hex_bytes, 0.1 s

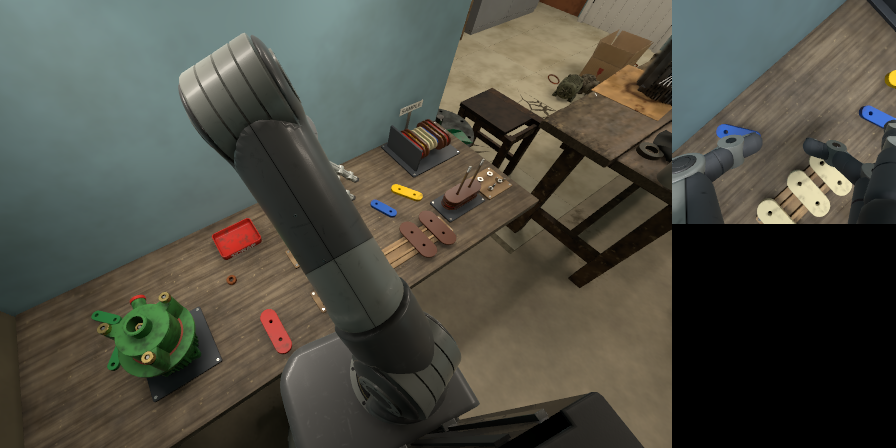R -68 733 669, 8 94 33, 98 -1 -21, 49, tips 0 -39 163, 30 124 157, 0 34 161, -30 124 157. Base. Head -23 55. Camera 853, 0 82 57, 100 0 0

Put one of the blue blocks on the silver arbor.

800800800800800800B6380080D7EF8008008008007EB7FA800800800800800800800800
